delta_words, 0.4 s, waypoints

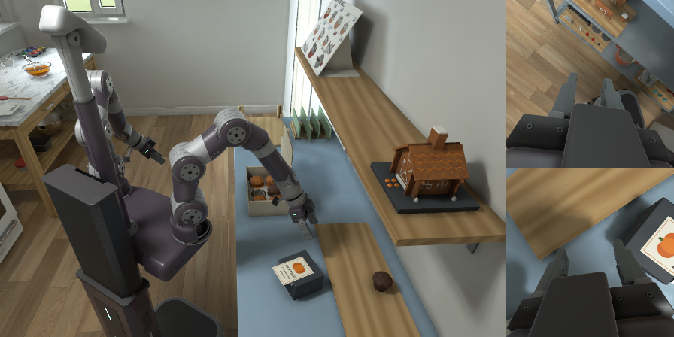R 208 867 861, 45 88 -15, -33 1 -94, 69. L -417 860 1289, 48 82 32, 55 1 -84, 38. Base. Camera 997, 0 58 82, 100 0 0

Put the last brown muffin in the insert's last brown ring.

R right 125 down 6 near 87 cw 9 open 3 L right 1 B500500500
